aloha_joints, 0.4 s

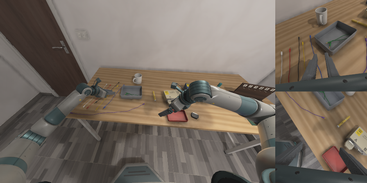R joints 54 56 -57 143 -117 91 36, 471 -212 170, 32 21 -92, 64 -76 6, 128. L joints 35 40 -38 105 -128 60 3, 703 192 97, 57 -45 -69, -62 -79 0, 25. Torso joints 705. Base. Camera 136 -4 672, 70 -3 -71, -4 -100 0
[0.617, 0.703, -0.661, 1.838, -2.236, 1.055, 0.047, 0.20, 0.942, 0.973, -0.989, 2.490, -2.037, 1.584, 0.632, 1.00, 0.705, 0.000, 0.000, 0.000]

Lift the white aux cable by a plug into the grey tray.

[0.412, 0.952, -0.521, 1.953, -2.160, 0.922, 0.079, 0.20, 0.943, 0.972, -0.990, 2.489, -2.038, 1.585, 0.632, 1.00, 0.705, 0.000, 0.000, 0.000]
